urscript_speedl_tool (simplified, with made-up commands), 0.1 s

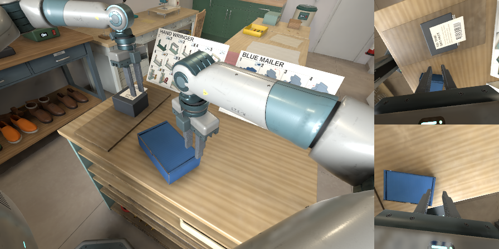R 47 429 344, 8 99 6, 61 0 -79, 38. L -176 416 619, 10 99 -11, 59 3 80, 30. Base. Camera 576, 4 69 72, 100 -6 0

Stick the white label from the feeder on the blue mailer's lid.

right: speedl(in_tool([0.000, 0.000, 0.000, 0.00, 0.00, 0.00]), a=5)
right: rq_move(180)
left: speedl(in_tool([0.137, 0.136, -0.054, 0.20, -0.59, -1.54]), a=5)
left: rq_move(195)
set_base([0.000, 0.000, 0.00])
